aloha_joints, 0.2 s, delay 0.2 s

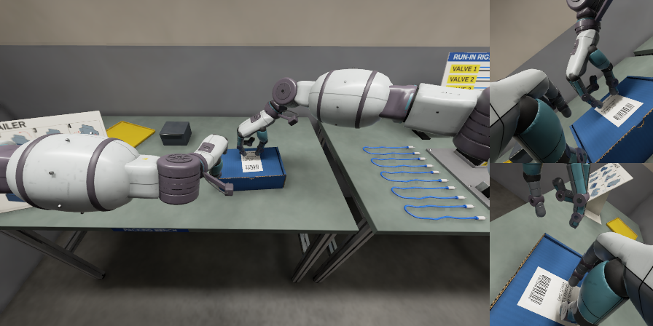R joints 113 35 -100 87 119 -53 -52, 745 -25 115, 0 0 -100, -3 100 0, 16, tips 21 33 153, 23 84 155, 9 55 93. L joints 108 51 -102 136 9 -74 89, 643 77 160, 46 -4 -89, -87 20 -45, 37, tips 21 -18 153, 21 -98 155, 8 -54 93. Torso joints 471. Base. Camera 203 0 585, 72 0 -70, 0 -100 0
[1.886, 0.894, -1.788, 2.381, 0.164, -1.299, 1.555, 0.31, 0.021, -0.018, 0.153, 0.021, -0.098, 0.155, 0.008, -0.054, 0.093, 1.977, 0.618, -1.739, 1.524, 2.069, -0.933, -0.900, 0.14, 0.021, 0.033, 0.153, 0.023, 0.084, 0.155, 0.009, 0.055, 0.093, 0.471, 0.000, 0.000, 0.000]

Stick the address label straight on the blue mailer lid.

[2.069, 1.080, -1.827, 2.322, 0.595, -0.916, 1.166, 0.31, 0.021, -0.018, 0.153, 0.022, -0.098, 0.155, 0.008, -0.054, 0.093, 1.967, 0.634, -1.746, 1.557, 2.053, -0.913, -0.888, 0.14, 0.021, 0.033, 0.153, 0.023, 0.084, 0.155, 0.009, 0.055, 0.093, 0.471, 0.000, 0.000, 0.000]
